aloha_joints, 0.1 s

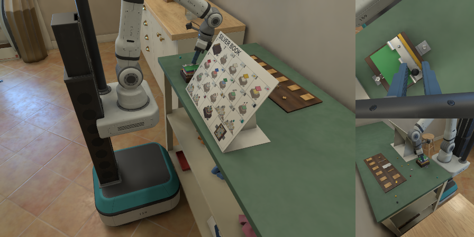R joints 1 5 120 9 72 -156, 392 26 929, -29 16 -94, 50 87 -1, 21. Torso joints 359. Base. Camera -38 -1033 1506, 23 73 -64, 95 -31 -1
[0.025, 0.089, 2.101, 0.161, 1.258, -2.721, 0.19, 0.359, 0.000, 0.000, 0.000]

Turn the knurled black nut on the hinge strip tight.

[0.008, 0.068, 2.119, 0.135, 1.218, -2.749, 0.19, 0.359, 0.000, 0.000, 0.000]
